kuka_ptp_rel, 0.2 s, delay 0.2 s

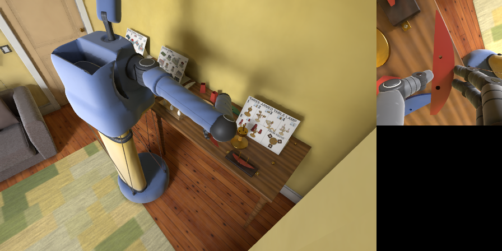R joints 88 105 -116 132 -69 -17 -26, 312 -613 916, -2 2 -100, -75 66 3, 38, tips 0 -23 176, 15 37 177, -15 37 177. Torso joints 853. Base. Camera -589 -1023 2082, 55 39 -74, 57 -82 0

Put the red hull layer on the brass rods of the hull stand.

PTP_REL {A1 -0.29, A2 3.13, A3 2.81, A4 -3.53, A5 -1.64, A6 2.74, A7 -13.82}
GRIP(23.1)
SET_torso({t1 -1.7})
